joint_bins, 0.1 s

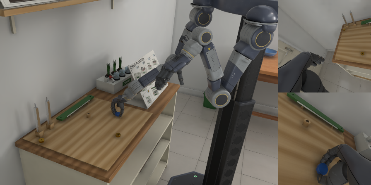R joints 12 25 -36 49 -25 -65 90, 537 -248 26, 0 0 -100, 53 -85 0, 27, tips 15 25 125, 24 67 126, 7 67 125, -10 40 66, -22 39 60. L joints -13 26 1 126 -8 -116 6, 428 146 385, 0 0 -100, -100 0 0, 96, tips 15 12 123, 21 -106 124, 4 -106 125, -13 -107 122, -28 -104 102. Torso joints 835. Base. Camera 924 1025 835, -34 -83 -45, -93 35 5

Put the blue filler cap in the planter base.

128 128 128 128 128 128 128 31 128 131 127 128 126 127 128 130 127 128 128 128 128 128 128 128 128 128 128 128 128 128 255 128 128 128 128 128 128 128 128 128 128 128 128 128 128 128 128 128 128 128
